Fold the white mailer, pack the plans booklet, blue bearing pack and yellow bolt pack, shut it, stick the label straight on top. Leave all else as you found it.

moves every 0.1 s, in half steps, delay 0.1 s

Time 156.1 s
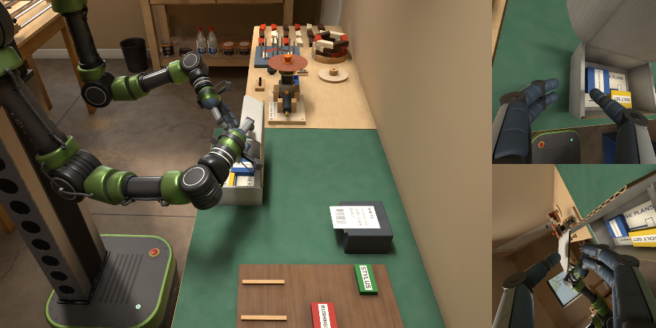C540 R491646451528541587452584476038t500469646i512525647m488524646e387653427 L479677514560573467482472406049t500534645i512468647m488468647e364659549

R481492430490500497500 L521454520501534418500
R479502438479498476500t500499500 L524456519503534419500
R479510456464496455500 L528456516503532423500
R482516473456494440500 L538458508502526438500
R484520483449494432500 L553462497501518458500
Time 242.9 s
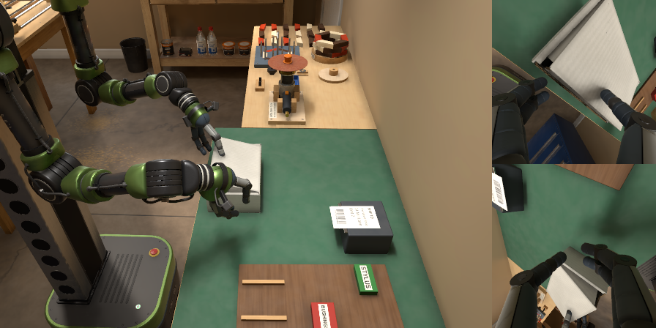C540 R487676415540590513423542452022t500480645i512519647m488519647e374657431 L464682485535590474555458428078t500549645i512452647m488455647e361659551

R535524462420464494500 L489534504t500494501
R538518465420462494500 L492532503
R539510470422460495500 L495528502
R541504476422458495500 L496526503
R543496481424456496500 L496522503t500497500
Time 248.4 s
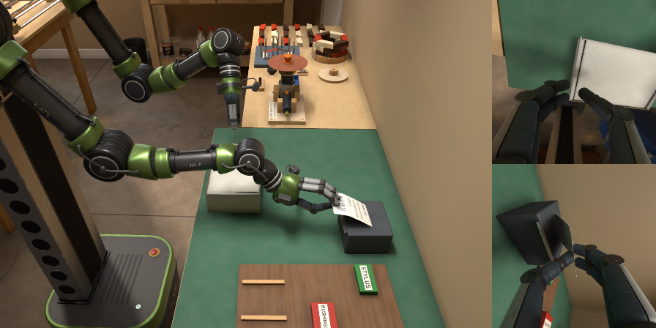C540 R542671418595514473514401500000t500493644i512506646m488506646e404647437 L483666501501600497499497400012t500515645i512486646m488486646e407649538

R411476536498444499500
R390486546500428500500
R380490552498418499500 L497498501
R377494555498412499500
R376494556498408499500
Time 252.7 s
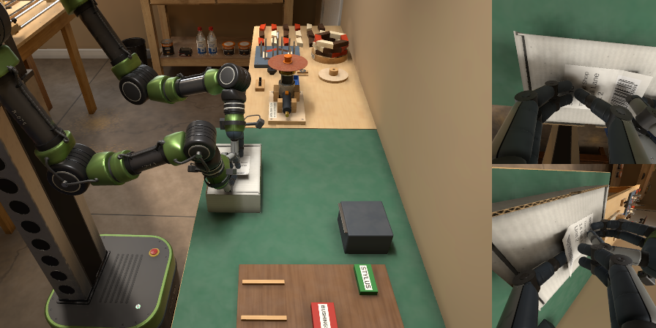C540 R481681459530562572503424564014t500483645i512514647m488514647e382656436 L483684480501600500494500400000t500507641i512490643m488493643e407647531

R500496487
R499498484 Lt500502501i500500502m500499501
R500496482 Lt500503502i500499502m500498502
R500496482 Lt500504502i500498502m500497502
R498496481 Li500497503
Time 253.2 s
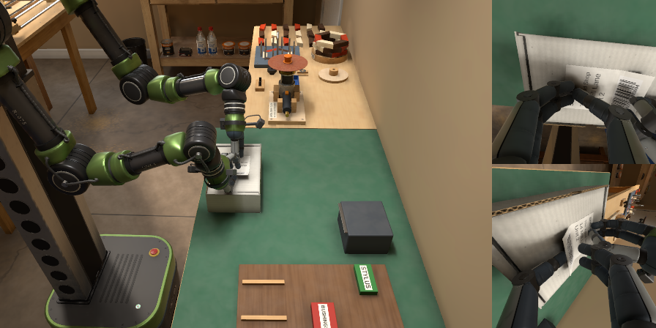C540 R481680458530562573503423564015t500482645i512515647m488515646e382656436 L483684480501600500494500400000t500506641i512492642m488494643e407647531

R499496479500502500500t500499500 Lt500504503m500496502
R499496479 Lt500505503
R499496479
R499496479
Li500496503m500495503
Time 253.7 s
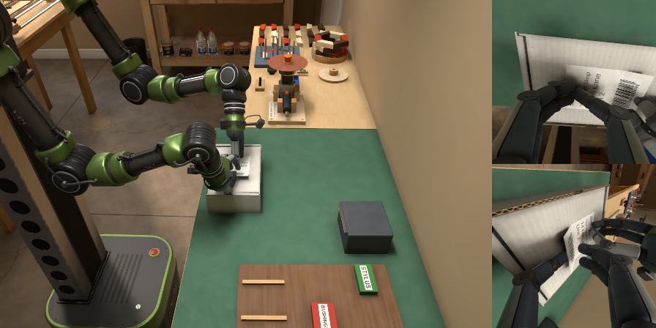C540 R481680456530562573504423564015t500482646i512515647m488515646e382656436 L483684480501600500493500400000t500506641i512493643m488494643e407648531

Lt500506503i500495503
Rt500501500
Rt500502500 L495522502501500503500
Lm500495503
hold
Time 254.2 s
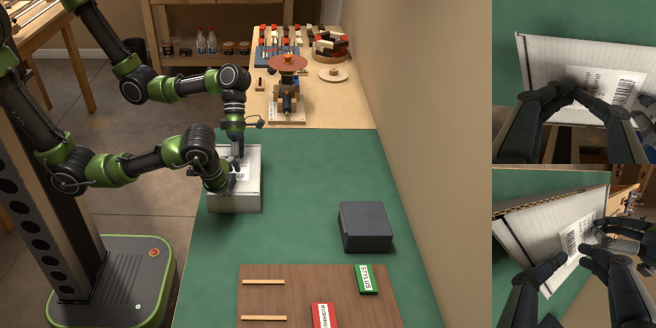C540 R481680454531562572504423564014t500483645i512515647m488515646e382656435 L483684480501600500494500400000t500506641i512492643m488493643e407648531

Lt500507504
hold
R502500501
Li500495503
Lm500494503
Lt500508504
Li500494504
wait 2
R497486470t500492500i500508500m500508500 L495494502t500509504m500493503
R495470437502502501500 L495470497t500510504i500492503m500492503
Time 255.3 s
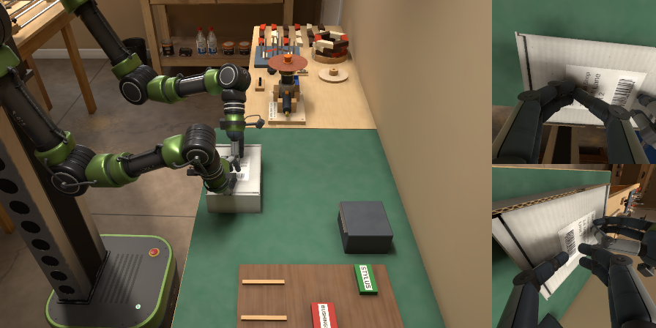C540 R481680454531562572504423564014t500483645i512515647m488515646e382656435 L483684480501600500494500400000t500506642i512492643m488493643e407648531

R490454408507502499500 L496460478t500512503i500490503m500490502
R480448396514502498500 L496460453m500493501
R470444389521500499500m500502500 L493476434500502500500
R467442387526500497500i500501500 L492492427
R466442385528500498500 L495512439i500499500
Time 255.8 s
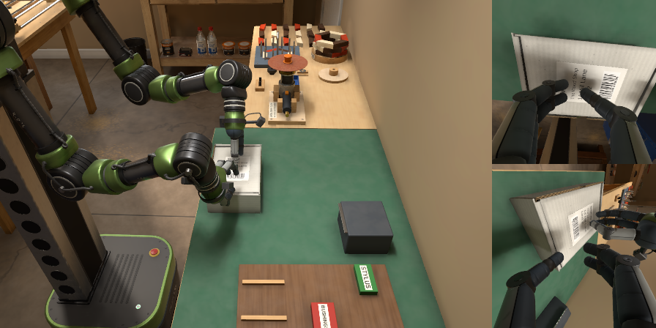C540 R478671436532556577504418558030t500476645i512522647m488523646e385655428 L483678473500600500493500400019t500519645i512483646m488482646e409645526

R470446391526500497500 L499528462
R477462421519500498500 L500534482
L498532495
R491490487 L497522501
Lt500501501
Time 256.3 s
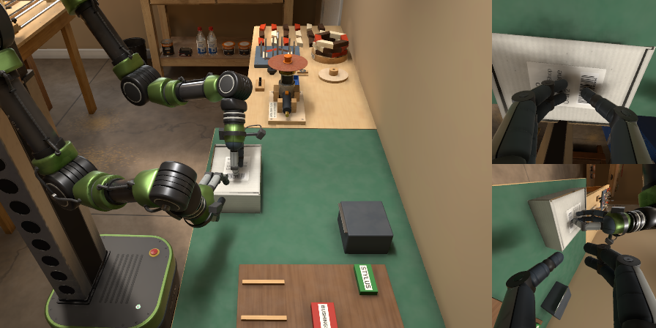C540 R474663419533544584503411546030t500476645i512523647m488523646e386653421 L483683466500600500493500400019t500518645i512482646m488482646e410644524

hold
L497508505t500499500i500501500m500501500
L496478507t500501500i500499500m500499500
L496446516t500504500i500497500m500497500
L498420548t500506501i500495501m500495501
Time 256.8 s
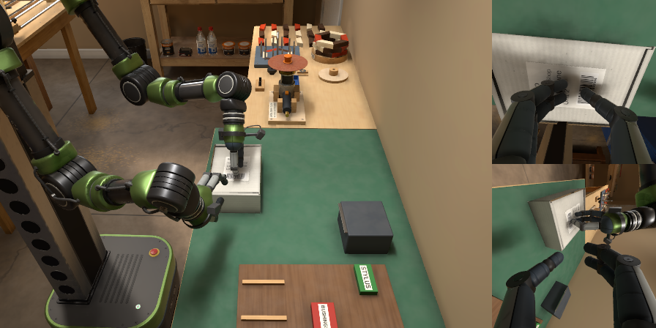C540 R474663418533544584503411545030t500476645i512523647m488523646e387653421 L483682466500600500493500400020t500519645i512482646m488482646e410644524

L499412587
L496420623m500497500
L497426644t500501500
L499428654
L499434649
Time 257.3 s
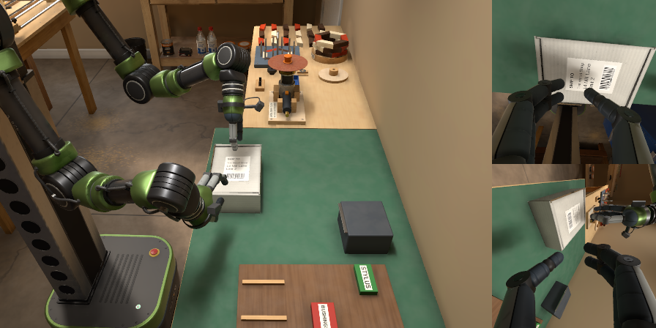C540 R474662419533544584503411545030t500476645i512523647m488523646e386653421 L483666485500600500493500400030t500524646i512478647m488477647e410646532

L499452609
L499472564
hold
hold
hold
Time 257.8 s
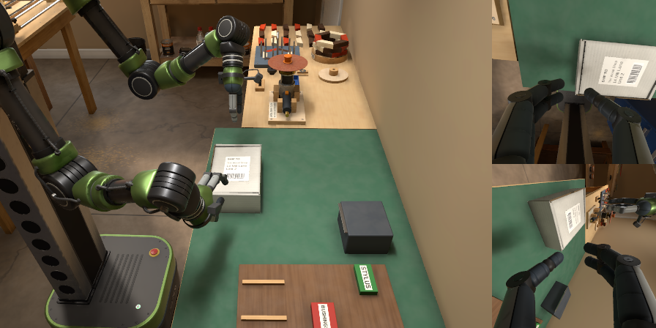C540 R474662419533544584503411545030t500476645i512523647m488523646e386653421 L483658502500600500493500400030t500524645i512478647m488477647e412646537

hold
hold
hold
R496498503
L497500501
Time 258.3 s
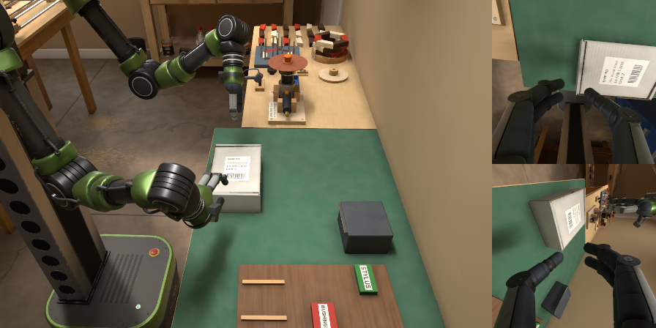C540 R474662419533544584503411545030t500476645i512523647m488523646e386653421 L483658502500600500493500400030t500524645i512478647m488477647e412646537

R496498503
hold
hold
hold
hold
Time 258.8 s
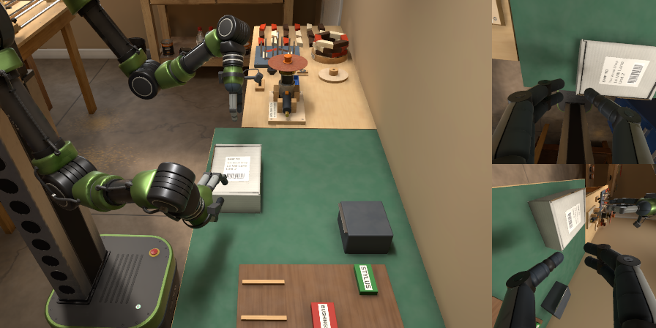C540 R474662419533544584503411545030t500476645i512523647m488523646e386653421 L483658502500600500493500400030t500524645i512478647m488477647e412646537

done
